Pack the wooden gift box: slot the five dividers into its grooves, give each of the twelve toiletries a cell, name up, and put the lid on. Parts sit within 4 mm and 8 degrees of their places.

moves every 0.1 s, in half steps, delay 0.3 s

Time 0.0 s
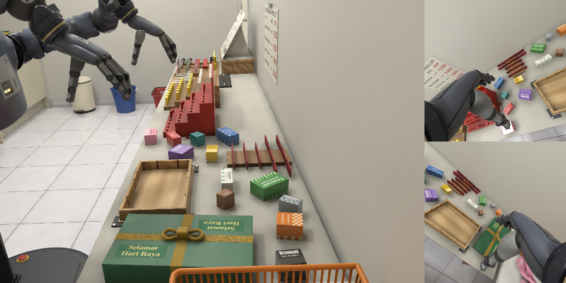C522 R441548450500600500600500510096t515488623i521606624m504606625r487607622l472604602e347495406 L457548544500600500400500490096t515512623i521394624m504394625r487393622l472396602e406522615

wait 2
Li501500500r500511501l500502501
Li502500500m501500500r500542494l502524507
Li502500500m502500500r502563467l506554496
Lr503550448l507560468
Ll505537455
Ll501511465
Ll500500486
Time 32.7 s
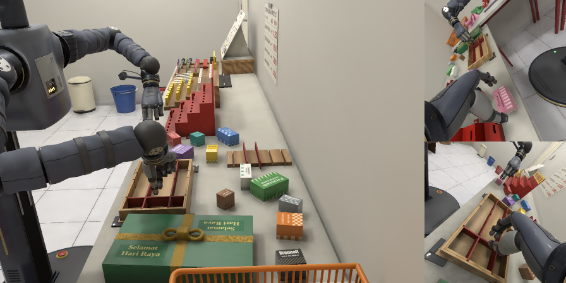C522 R463614465498600509497490599009t516535624i524559626m506558625r490541561l479540555e399569401 L442613579500600500491500600079t515500625i523406626m507406625r490460566l478461559e397545664

R547498553504536499500
R547500553504538499500r500500502
R547500553503538497500
R547500553503538497500
R547500553503538497500
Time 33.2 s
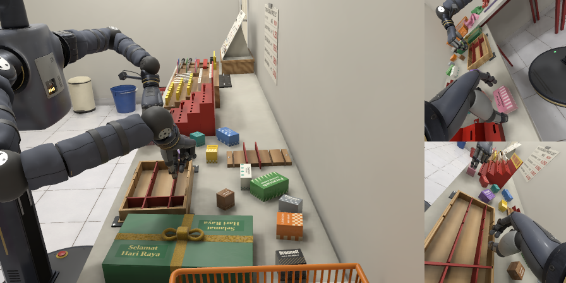C522 R476610480502599512531488594014t515532624i524561626m506561625r491541565l478539559e406572406 L442613579500600500491500600079t515500625i523406626m507406625r490460566l478461559e397545664

R549500552501536497500
R549500552501536497500
R549500552501538497500
R547502553500538496500
R547500553500538496500
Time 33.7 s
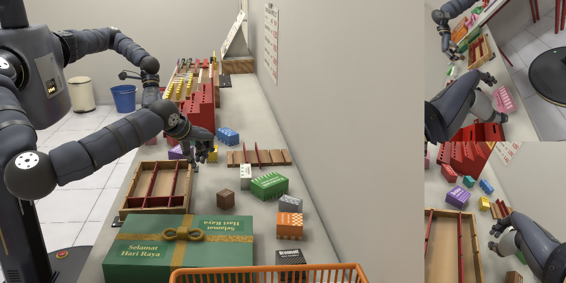C522 R490610494507599512561486578014t515532624i524561626m506561625r491541566l478539559e415577414 L442613579500600500491500600079t515500625i523406626m507406625r490460566l478461559e397545664

R547500553500538496500
R547500553501538497500
R547502553501538497500e539514571
R547502553499536496500
R547500551499536496500
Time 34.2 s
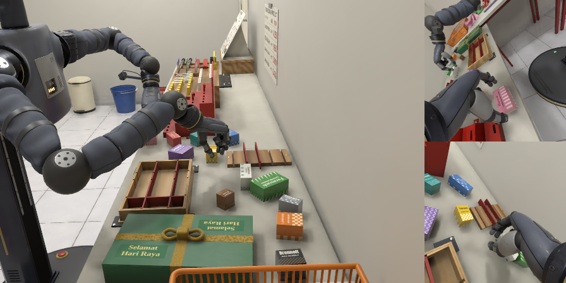C522 R503610508514599510584483552014t515532624i524561626m506561625r491541566l478539559e425582428 L442613579500600500491500600079t515500625i523406626m507406625r490460566l478461559e397545664

R547502553499538496500
R547506553499538496500
R547512551499536496500
R540532545499532498500
R532552535499526498500
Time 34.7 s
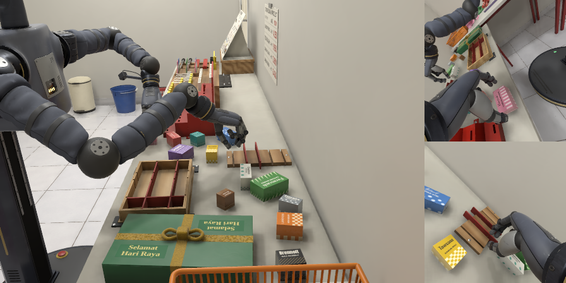C522 R516610522518598505596481521014t515532624i524561626m506561625r491541566l478539559e435585449 L442613579500600500491500600079t515500625i523406626m507406625r490460566l478461559e397545664

R518556519497516499500
R506546504
R499528496
hold
hold
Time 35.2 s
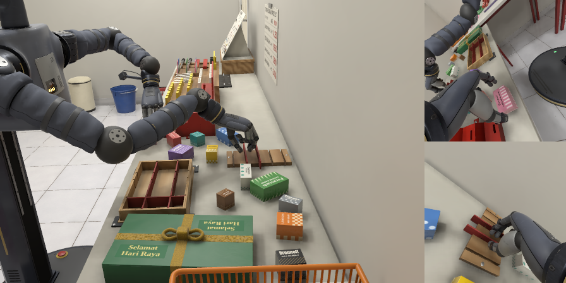C522 R525620532520598500598480499014t515532624i524561626m506561625r491541566l478539559e439586470 L442613579500600500491500600079t515500625i523406626m507406625r490460566l478461559e397545664

hold
hold
R501504497t500504500i500494500m500496500
R503504497m500495500
Rt500504500i500493499m500495500
Rt500504500i500493499m500495500
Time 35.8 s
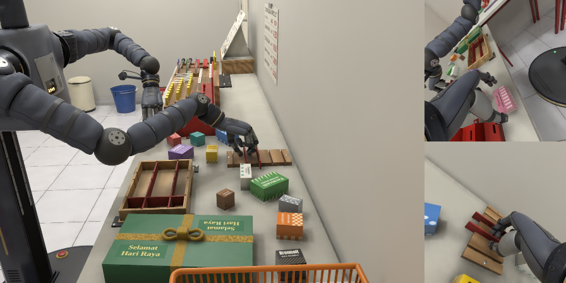C522 R525622531520598500598479499013t515533624i524561626m506561625r491541566l478539559e438587470 L442613579500600500491500600079t515500625i523406626m507406625r490460566l478461559e397545664

Rt500504500m500495500
R499496498t500501500i499499500m500499500e504494492
R496466495500496500500t500503499i499499499m500500499r500500499l501500499
R490432491500492500500r500500498l501501498
R473430480500480500500t500506498i500496499m500497499r499500497
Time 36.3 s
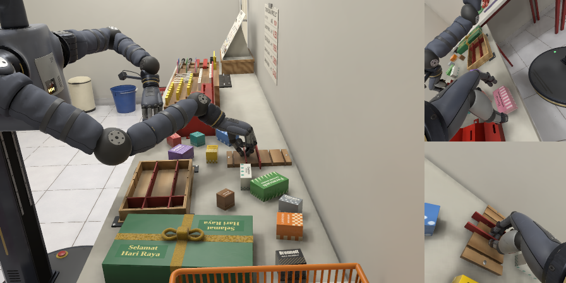C522 R525622531520598500598480499001t515537625i525553626m507554626r491541566l478539559e438587470 L442613579500600500491500600079t515500625i523406626m507406625r490460566l478461559e397545664

R457448469501468502500l500501498
R448472462500462504500
R447490460500460504500
R445500461499460503500e471498417
R446502462499460503500e470492419
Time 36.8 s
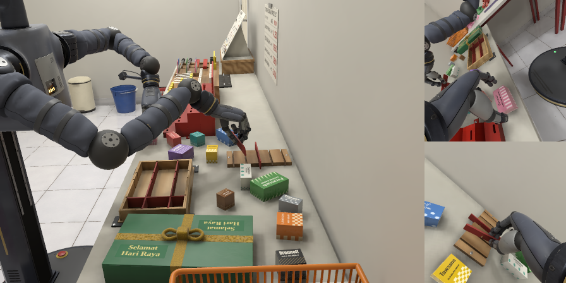C522 R519609527520598502597480513001t515538624i524553626m507554626r490541563l479540557e438584459 L442613579500600499491501600079t515500625i523406626m507406625r490460566l478461559e397545664

R446502462500460504500
R448502462500460504500
R448500462500460504500
R448500462499460503500
R446500462499460503500
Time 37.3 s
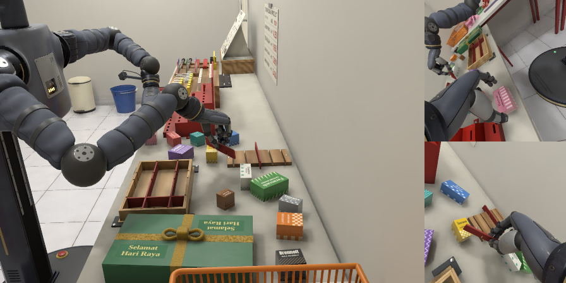C522 R503608516515598508585483550001t515537624i524552626m507554626r490541562l479540556e431583438 L442613579500600500491500600079t515500625i523406626m507406625r490460566l478461559e397545664

R446500462500460504500
R448500462500460504500t501505499i499497499r500501499
R448500462499460503500
R448500464499460503500
R448502464499462503500
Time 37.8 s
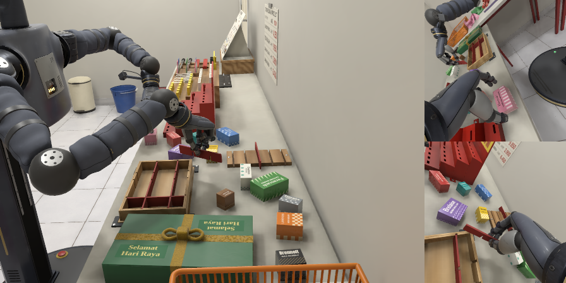C522 R489608506509599511561486578001t515537624i524552626m507554626r490541562l479540556e422579422 L442613579500600500491500600079t515500625i523406626m507406625r490460566l478461559e397545664

R448502462499462503500
R446500462498460501500
R446502462496460501500
R448506464497462503500
R457516471499468503500
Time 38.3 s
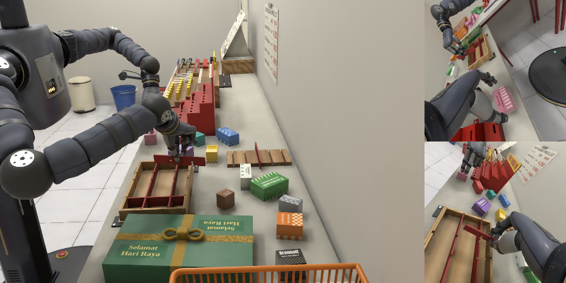C522 R474608496504599512530487595001t515537625i524552626m507554626r490541562l479540556e413575412 L442613579500600500491500600079t515500625i523406626m507406625r490460566l478461559e397545664

R468526478498476501500
R483520487498486501500
hold
hold
hold
